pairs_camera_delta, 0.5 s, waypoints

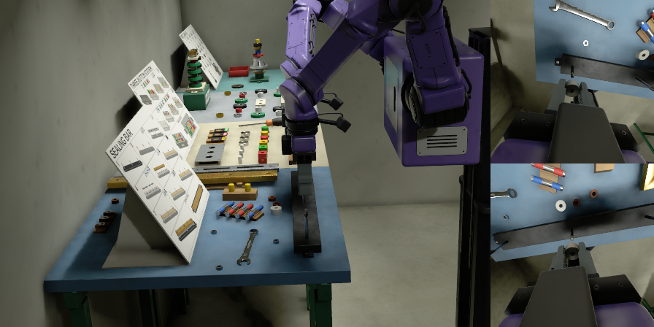R 141 -19 1670, 7 95 31, 5 -32 95, 25. L 129 50 1466, 7 95 32, 5 -32 95, 27. Base. Camera 655, -6 -95 -31

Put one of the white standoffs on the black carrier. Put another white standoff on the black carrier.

R: position x=+3 y=+52 z=+17 rotation rx=+0.0 ry=-0.2 rz=+0.5 grip=-3 | L: position x=+0 y=+0 z=+0 grip=-5 | base forward=+0 left=+0 turn_left=+0.0
